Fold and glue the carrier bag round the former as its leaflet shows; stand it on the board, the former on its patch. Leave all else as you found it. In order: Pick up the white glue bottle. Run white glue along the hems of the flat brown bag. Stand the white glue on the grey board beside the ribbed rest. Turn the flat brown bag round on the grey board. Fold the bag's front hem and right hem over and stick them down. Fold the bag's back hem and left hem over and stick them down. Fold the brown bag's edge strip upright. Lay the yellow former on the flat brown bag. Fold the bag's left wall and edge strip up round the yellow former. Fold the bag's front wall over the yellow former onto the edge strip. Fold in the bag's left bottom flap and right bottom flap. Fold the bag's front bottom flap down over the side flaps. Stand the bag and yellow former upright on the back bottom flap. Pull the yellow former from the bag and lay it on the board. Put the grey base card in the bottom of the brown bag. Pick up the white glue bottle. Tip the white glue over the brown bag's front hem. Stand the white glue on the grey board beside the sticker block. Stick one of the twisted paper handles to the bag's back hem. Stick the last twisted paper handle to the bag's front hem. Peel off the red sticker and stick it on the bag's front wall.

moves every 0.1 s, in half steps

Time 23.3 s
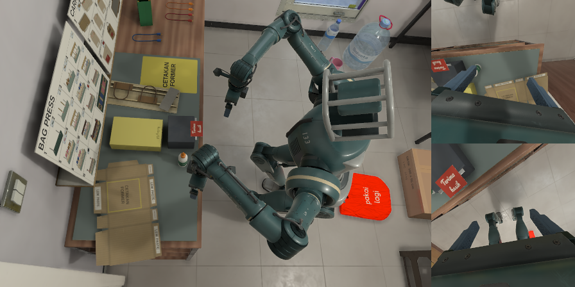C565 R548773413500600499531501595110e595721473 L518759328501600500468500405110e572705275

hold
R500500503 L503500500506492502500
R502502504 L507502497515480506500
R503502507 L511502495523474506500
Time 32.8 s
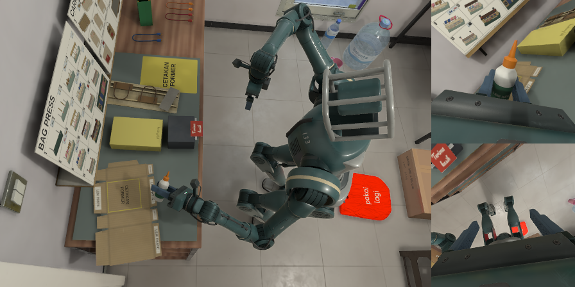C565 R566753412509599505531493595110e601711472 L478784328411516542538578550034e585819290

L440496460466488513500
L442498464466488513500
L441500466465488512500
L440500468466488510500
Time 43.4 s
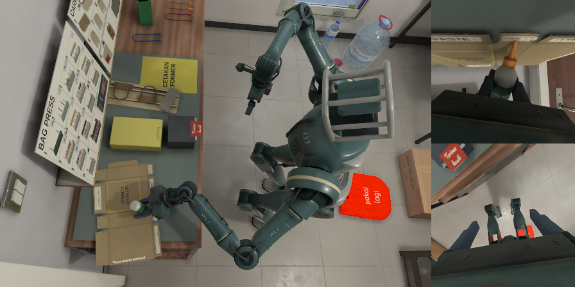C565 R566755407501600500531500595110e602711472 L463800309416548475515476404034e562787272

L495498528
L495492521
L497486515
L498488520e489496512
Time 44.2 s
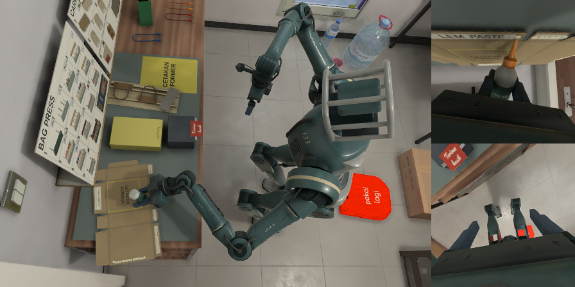C565 R566755407501600500531500595110e602711472 L461800319416548476514476404034e557789279

L496504534
L494502537
L492502539
L492500539
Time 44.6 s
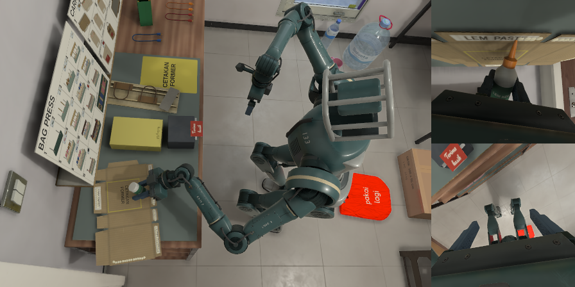C565 R566755407501600500531500595110e602711472 L460800326416548476514476404034e555791286

L495500538
L494500537
L494500540
L492500539
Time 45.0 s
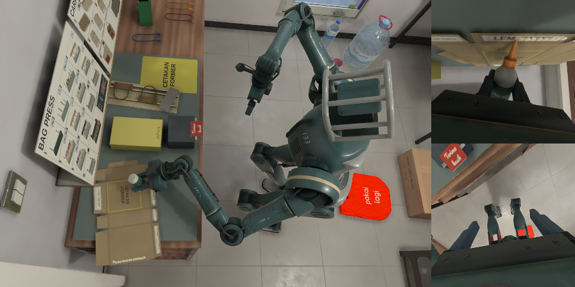C565 R566755407501600500531500595110e602711472 L458800334416549476514476404034e552792293

L494500537
L494500537
L494498537
L496492527
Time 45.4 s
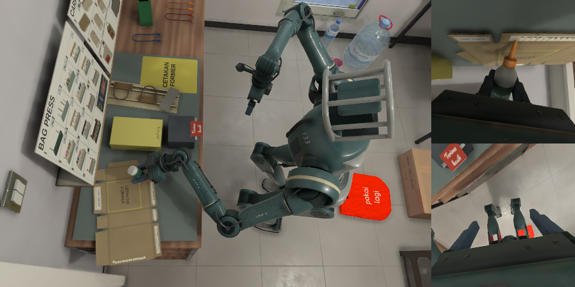C565 R566755407501600500531500595110e602711472 L457800342416549476514476404034e549792300

L497486518
L496488519
L496496527
L497506525
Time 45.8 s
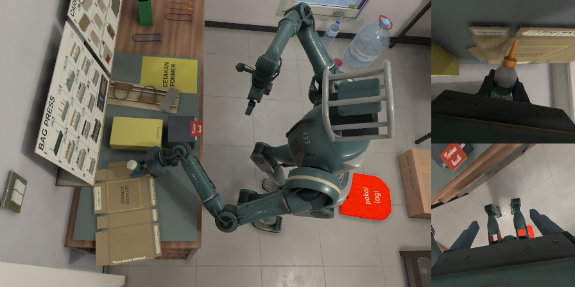C565 R566755407501600500531500595110e602711472 L456798347416549476514476404034e548791304

L498514520e497498515
L497510522
L496504527
L495500528
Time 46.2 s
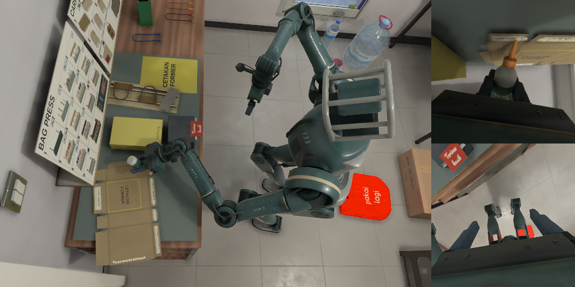C565 R566755407501600500531500595110e602710472 L455800352416549476514476404034e547791308

L495500528
L495498528
L496498527
L497488518
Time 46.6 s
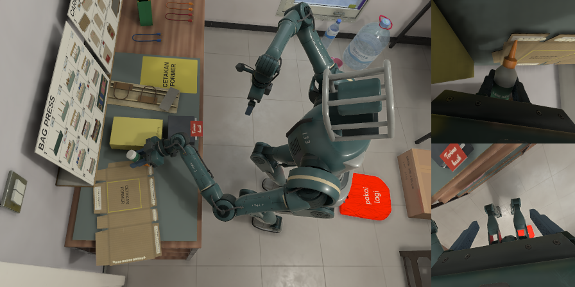C565 R566755407501600500531500595110e602710472 L454800357416549476514476404034e545790313

L498478506
L500472500
L501474498
L500482500
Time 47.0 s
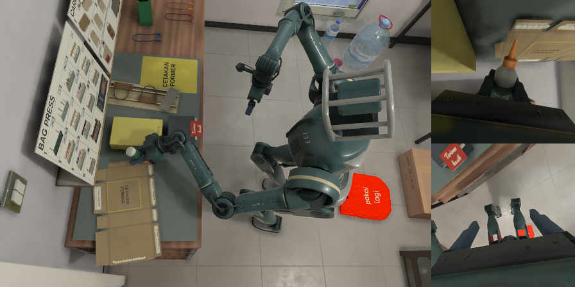C565 R566755407501600500531500595110e602710472 L454796358416549476514476404034e544788314

hold
hold
hold
R496490502498500503500 L513488499487510498500
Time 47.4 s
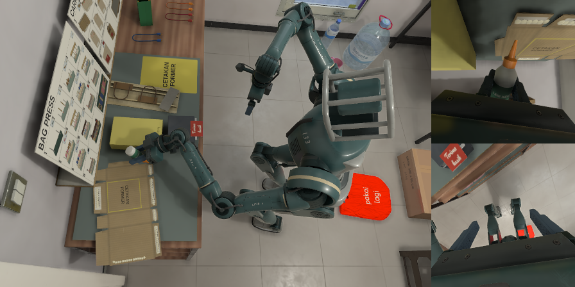C565 R566755407501600499531500595110e602710472 L454794358416548476513475404034e544788315

R490480503497500505500 L527478500476520496500
R490474503495500504500 L534470500471524492500
R490476503495500504500 L532474503471524492500
R490478503 L531474505471524492500
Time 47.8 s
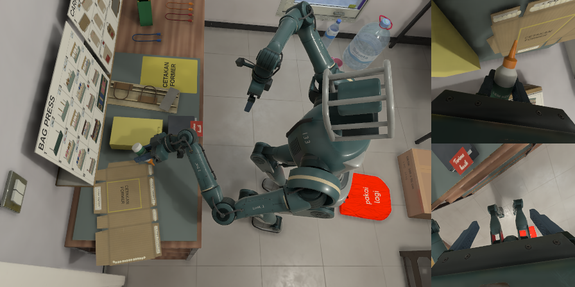C565 R564750408497600496531505595110e603710473 L461789358414548481495456410034e544786309

R490478503498500503500 L533476506471524492500e495478472
R490478503495500504500 L534474507470524494500
R490478503495500504500 L535476510469524495500
R490480503498500503500 L535478512469526495500
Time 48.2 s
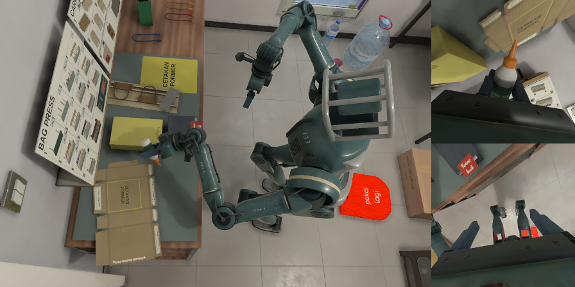C565 R562745408495600493531508595110e604710474 L468784360414548486478438424034e543782304

R492480501498500503500 L534478511472524495500
R492482501498500503500 L533478516471524497500
R493482503496500502500 L535480517471524497500
R493484503496500502500 L535482520470526498500
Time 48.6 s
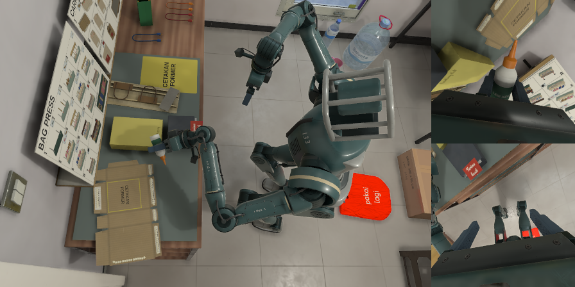C565 R560742409493599491531511594110e605709473 L475779363413548491464425444034e543779301

R493484503498500503500 L535482520471524499500
R493484503498500503500 L536482522471524499500
R494486501498500503500 L536484522471524499500
R494486501 L534486524470524501500
